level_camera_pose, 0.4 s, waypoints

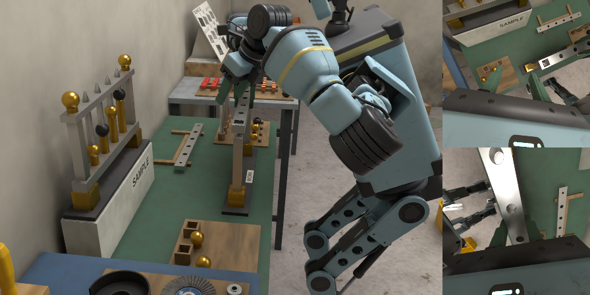R 74 453 1249, -1 100 1, -99 -1 13, 36. L 23 323 947, -36 86 35, 68 -1 73, 56. Base. Camera 718, 0 44 90, 100 0 0
R518613562499600501401499513036 L506581487464586535568499573056 B500500500

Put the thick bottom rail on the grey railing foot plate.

R518615562500600501401500513000 L506581487464587535568500573056
